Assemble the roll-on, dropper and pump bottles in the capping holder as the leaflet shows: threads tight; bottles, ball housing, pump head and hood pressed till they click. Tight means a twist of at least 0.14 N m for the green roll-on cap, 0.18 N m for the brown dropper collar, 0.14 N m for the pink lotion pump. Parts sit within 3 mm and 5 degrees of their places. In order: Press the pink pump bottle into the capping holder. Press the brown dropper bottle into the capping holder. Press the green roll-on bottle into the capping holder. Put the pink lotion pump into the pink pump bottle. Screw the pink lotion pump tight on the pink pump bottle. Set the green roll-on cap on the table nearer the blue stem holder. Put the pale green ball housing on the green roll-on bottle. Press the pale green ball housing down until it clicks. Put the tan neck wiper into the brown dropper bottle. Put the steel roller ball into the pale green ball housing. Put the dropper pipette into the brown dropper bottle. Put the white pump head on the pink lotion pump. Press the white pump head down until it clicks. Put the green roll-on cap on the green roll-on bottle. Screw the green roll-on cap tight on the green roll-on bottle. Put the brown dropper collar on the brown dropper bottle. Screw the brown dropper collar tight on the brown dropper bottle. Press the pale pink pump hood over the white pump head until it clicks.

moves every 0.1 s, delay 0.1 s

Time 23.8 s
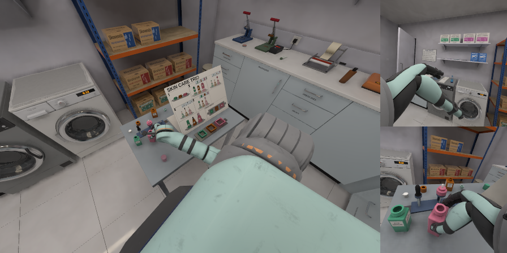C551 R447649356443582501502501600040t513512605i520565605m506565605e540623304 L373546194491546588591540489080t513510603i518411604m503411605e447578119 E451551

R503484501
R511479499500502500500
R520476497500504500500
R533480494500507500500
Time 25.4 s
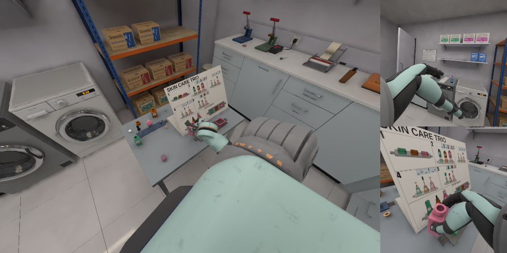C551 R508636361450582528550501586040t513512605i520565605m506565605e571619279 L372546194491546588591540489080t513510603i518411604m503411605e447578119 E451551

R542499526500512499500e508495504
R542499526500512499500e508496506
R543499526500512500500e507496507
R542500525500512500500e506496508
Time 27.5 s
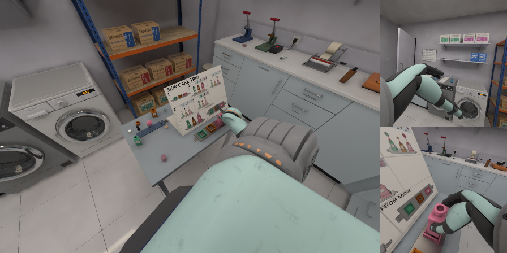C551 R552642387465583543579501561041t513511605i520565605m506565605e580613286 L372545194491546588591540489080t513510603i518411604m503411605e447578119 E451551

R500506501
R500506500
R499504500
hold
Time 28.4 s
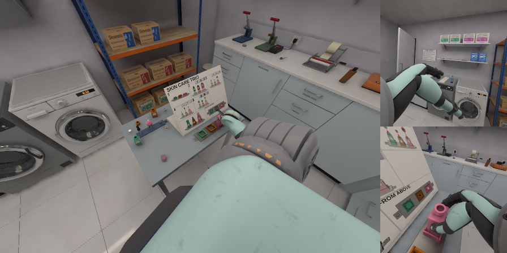C551 R552646387466583544579500561040t513512605i520565605m506565605e578614285 L372545194491546588591540489080t513510603i518411604m503411605e447578119 E451551

R500505501t505546480m499476490
R500508501500500499500i498475493
R500512501
R500516502t502545480
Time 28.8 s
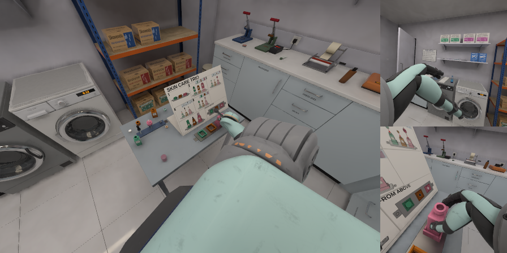C551 R552647387468583546579497561039t515513605i520565605m506564605e578615285 L373546194491546588591540489080t513510603i518411604m503411605e447578120 E451551

R500519502
hold
R500517503
hold
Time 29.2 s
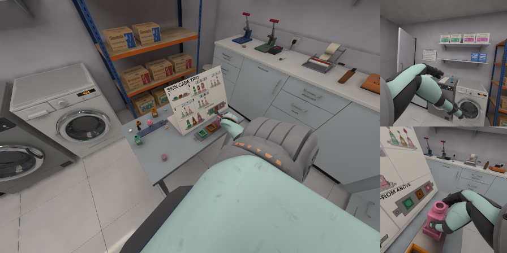C551 R552648388468582548579495561039t518514604i522566606m507565605e578615287 L373546194491546588591540489080t513510603i518411604m503411605e447578121 E451551

hold
R500511503e499500501
R500505503
R500501503
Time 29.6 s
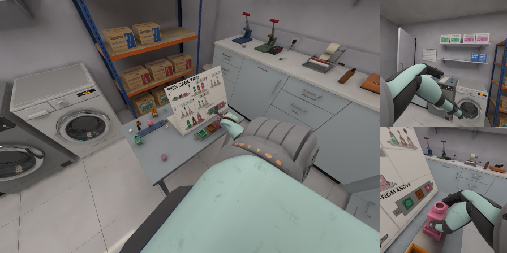C551 R552647388468582547579496561039t518514604i522566606m507565605e579615287 L373546195491546588591540489080t513510603i518411604m503411605e447578121 E451551

R500497503
R500496502
R500496501
hold
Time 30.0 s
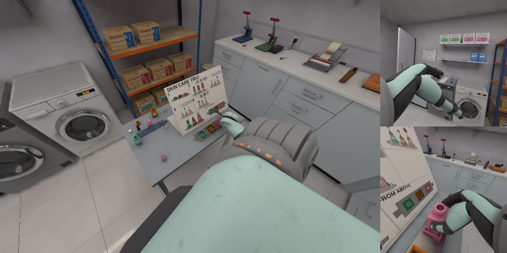C551 R551647387468583546579497561039t515513604i520564606m506564605e578615285 L373545194491546588591540489080t513510603i518411604m503411605e447578119 E451551

Rt504546480i498476493m499477492
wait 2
R500497501t503536488i498481495m499482493
Rt501513498i499494499m500494498
Rt500499500i500501500m500501500
Rt500499500i500502500
Rt500499500i500502500m500502500
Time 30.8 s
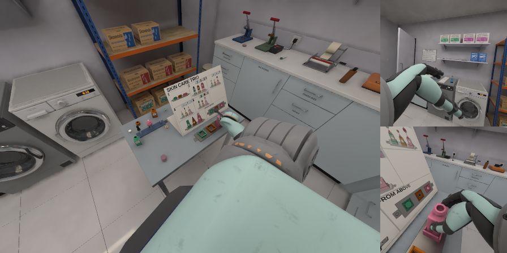C551 R551646387468583546579497561042t514511605i520565606m505565605e578615285 L372546194491546588591540489080t513510603i518411604m503411605e447578119 E451551

Rt501499500i500503500m500502500
Rt500496499i500505500m500506500
Rt500492499i500509500m500510500
Rt499495500i500506500m500507500
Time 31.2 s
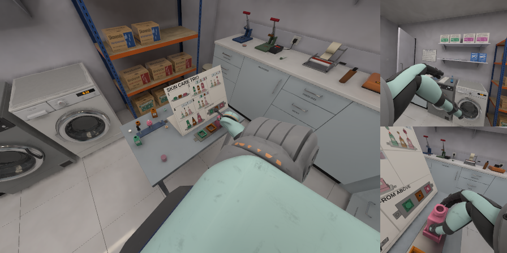C551 R552646387468583546579497561047t514508604i520568606m505568606e578615285 L372546194491546588591540489080t513510603i518411604m503411605e447578119 E451551

Rt499499501i500502500m500503500
Rm500499500
Rt499503500
hold
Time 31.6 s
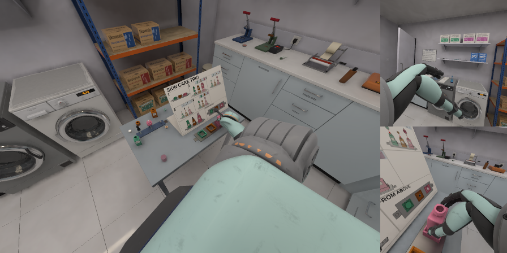C551 R551646387468583546579497561057t513504605i520574606m505574606e578615285 L372546194491546588591540489080t513510603i518411604m503411605e447578119 E451551

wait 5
R499500501
hold
hold
hold
R500488501
R498477501t500502500i500499500m500497500
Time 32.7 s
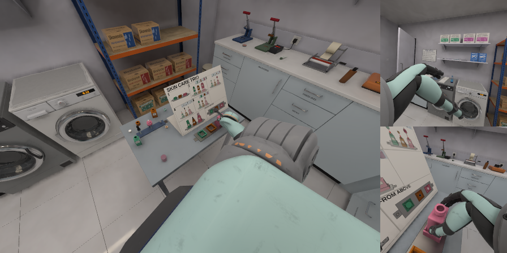C551 R551646387468583546579497561055t513506604i520573606m505573606e578615285 L372546194491546588591540489080t513510603i518411604m503411605e447578119 E451551

R489469500t500505500m500498499e498501507
R479464499t501515499i499494500m500493499e490504511
R470463498500501501500t500501500i500501500m500499500e479510515
R463464498i500499499e469513518
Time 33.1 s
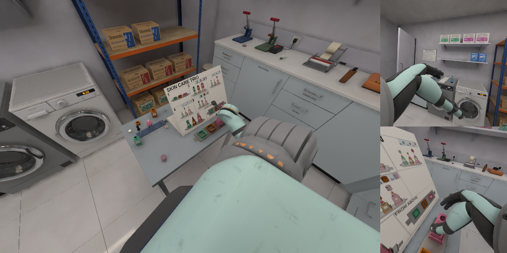C551 R545632386468583546579497561043t513514604i520570606m505569605e576616288 L372546194490546588591540489080t513510603i518411604m503411605e447578119 E451551

R459467498500501501500e462514520
R458467498500501501500i500499500e457512522
R458468498500501501500e452510522
R458467498500501502500e448506522
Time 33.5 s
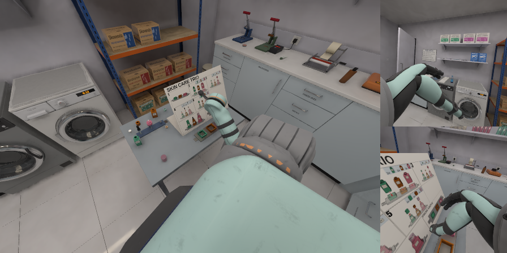C551 R528617385468582547581498559049t513509604i520571605m505570605e560621296 L372546194490546588591540489080t513510603i518411604m503411605e447578119 E451551

R458467497e446502521
R460468497500501501500e446498519
R465472498500501501500e452495516
R470476499
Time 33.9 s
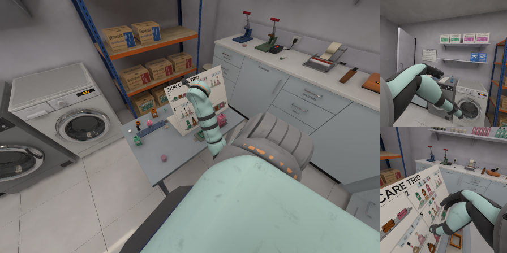C551 R510603383466581547581500558049t513509604i520570606m505570605e537622305 L373546194490546588591540489080t513510603i518411604m503411605e447578119 E451551

R477481499500500501500
R485486499
R493493500
hold
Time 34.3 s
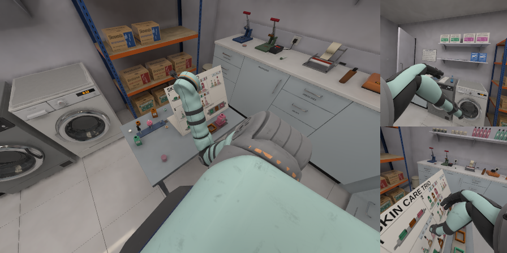C551 R501596382466581547582501558049t513509604i520570606m505570605e522619309 L373546194491546588591540489080t513510603i518411604m503411605e447578119 E451551

hold
hold
R501499500
R500501500 L500501501
R500507501e502508501 L500506501e502503498
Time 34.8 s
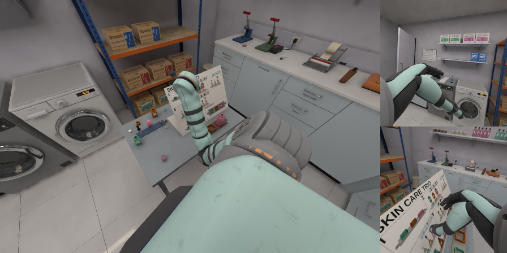C551 R501596382466581548582501558049t513509604i520570606m505570605e521619309 L372546194491546588591540489080t513510603i518411604m503411605e447578119 E451551

R501514501e500516502 L501513501e503508497
R501521501e499523501 L501520501e503515498
R500525501e501524499 L500524501e503519500
R500524501e501524498 L500523501e503520500
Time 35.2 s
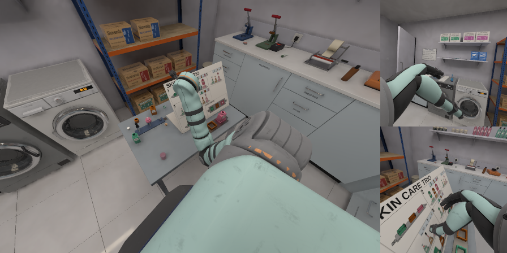C552 R501597382466581547582500558049t513509604i520570606m505570605e523618309 L373547193491546588591540489080t513510603i518411604m503411605e449575118 E451551

R500520501e498522500 L501519501e502518500
R501518500e496521502 L501517500e501517500
R501518500e496522502 L501518500e500518501
R501520501e497523501 L500519501e501520502
